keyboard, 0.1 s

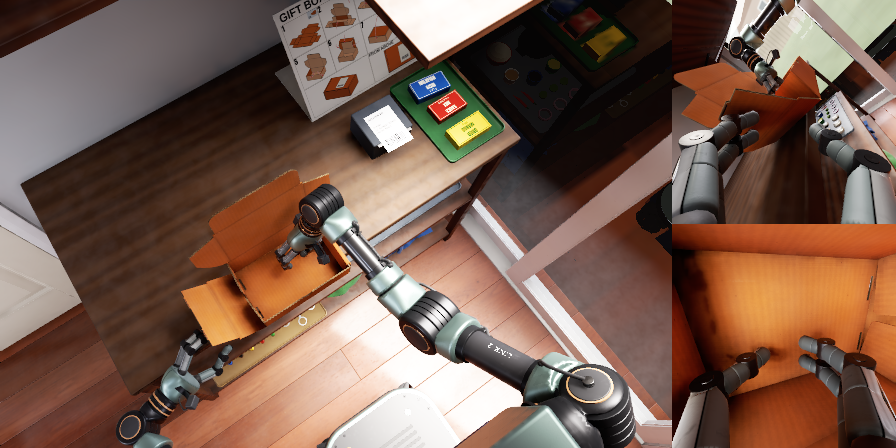R -90 1202 357, -28 94 -18, -78 -34 -53, 31, tips 0 -24 144, 12 24 146, -12 24 146. L -258 1182 150, 65 -2 76, 43 84 -34, 55, tips 0 37 145, 12 -35 146, -12 -36 147. Base. Camera 2089, 1 94 34, 100 -1 0

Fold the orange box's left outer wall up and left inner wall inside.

R> z18 L> d3 r8 w7 e2 j4 z2
